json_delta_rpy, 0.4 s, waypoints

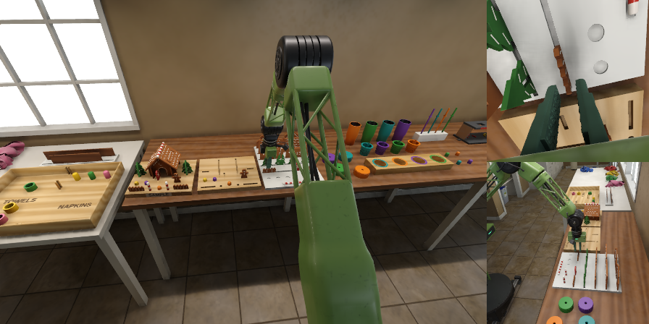R 927 -40 44, 0 0 -100, -100 0 0, 22. Base. Camera 27 185 757, 80 -9 -60, -11 -99 0

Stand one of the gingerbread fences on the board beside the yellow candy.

{"arm": {"position": {"x": 3.4, "y": -11.0, "z": -8.5}, "rotation": {"roll": -0.1, "pitch": -0.2, "yaw": 0.0}}, "base": {"forward": 0.1, "left": -0.1, "turn_left": 0.0}}
